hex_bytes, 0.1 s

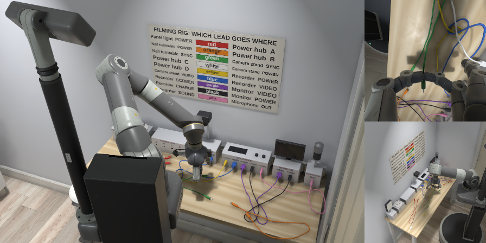R 6 1221 1255, 7 100 0, 16 -1 99, 0, tips 0 -15 158, 30 95 176, 0 5 161, -30 95 176. Base. Camera 1312, -3 59 81, 100 6 0

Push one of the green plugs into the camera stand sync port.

83887878C804812669FF3800800800800800800800800800800800800800800800
